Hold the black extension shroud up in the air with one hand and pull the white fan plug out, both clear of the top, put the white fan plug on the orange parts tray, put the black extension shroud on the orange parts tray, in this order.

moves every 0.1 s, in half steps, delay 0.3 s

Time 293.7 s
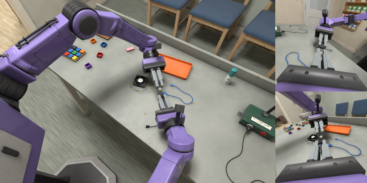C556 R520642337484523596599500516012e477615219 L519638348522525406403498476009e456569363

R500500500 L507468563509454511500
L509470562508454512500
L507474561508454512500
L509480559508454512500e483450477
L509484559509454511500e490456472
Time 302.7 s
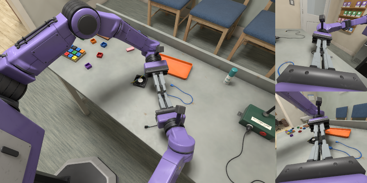C556 R520639337484517597599500516032e477616220 L520635338516517403401500484012e457569361

R502476477
R502458456496500499540
R494444435489500498540
R483436417479500497540 L499486499
R468436407469500496522 L499462499
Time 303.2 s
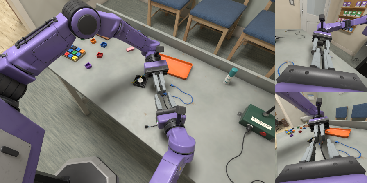C556 R520637335484518597599500516040e478616215 L520635338516517403401500484012e457569361

R460438402462500495500e531380382 L500430500500496500500
R457440399459498492500 L503396503501492501500e467422492
R458444403460498494500 L505378507503482503500e454402485
R463450413464498495500 L511372512505470507500e444390476
R471460431470500497500 L514376515506460508500e436388466
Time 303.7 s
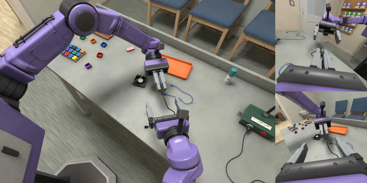C556 R516625318486535592599500515094e485598190 L520628338517517403401500483012e454562361

R479470449477500498500 L517380520506454511500e431392457
R487482467483498498500 L518388527506452511500e434404451
R492490482 L523400537506452511500e439420448
L528416550508452510500e454440450
L536434565508452510500
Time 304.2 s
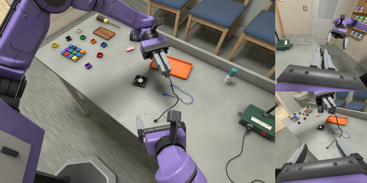C556 R510616303487555583599500515094e484580180 L523603341539523411409496459012e442539354

R500500500500500500500 L542456581509452511500
L550474597509450511500
L554490608508450512500e519502482
L557498616508450510500e530512487
L557506616508450510500
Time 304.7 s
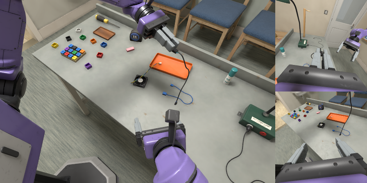C556 R509615301487557581599500516094e483579179 L529588353564532430428492431012e436531346

L554512613508450510500
L548524602509450511500
L540540590509450511500e541520475
L532560572509450511500
L524582557509450511500
